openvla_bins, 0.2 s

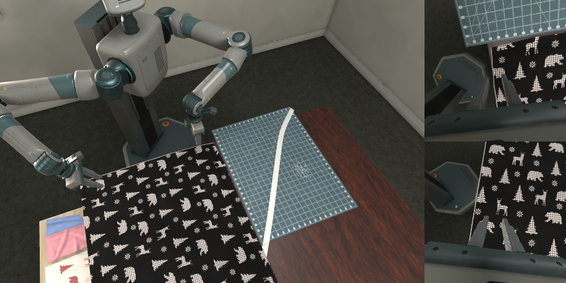R -503 179 1216, 37 39 85, 35 79 -51, 36. L -73 -12 1330, 2 55 84, 32 79 -52, 34. Camera 1177, -2 -56 -83

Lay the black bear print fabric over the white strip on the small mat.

109 126 137 128 128 128 71 123 141 127 128 128 128 68
